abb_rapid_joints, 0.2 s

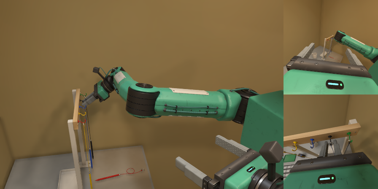R joints 102 3 99 97 134 81 -97, 605 -686 1295, 80 -15 -58, -19 -98 0, 20. L joints 58 29 -16 129 -93 65 7, 467 63 1541, 28 -96 -7, -96 -28 -1, 110. Torso joints 843. Camera 731 417 1895, -31 -83 -46, -94 35 0
T_ROB_R: MoveAbsJ [102.2,2.9,99.3,96.5,134.5,80.8,-97.0], vmax, fine, tool0;
T_ROB_R: g_MoveTo 19.6;
T_ROB_L: MoveAbsJ [58.1,29.3,-15.8,129.3,-92.7,65.4,7.3], vmax, fine, tool0;
T_ROB_L: g_MoveTo 110.0;
Set_torso [843.2];

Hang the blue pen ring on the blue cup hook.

T_ROB_R: MoveAbsJ [102.2,2.9,99.3,96.6,134.4,80.8,-97.0], vmax, fine, tool0;
T_ROB_R: g_MoveTo 7.2;
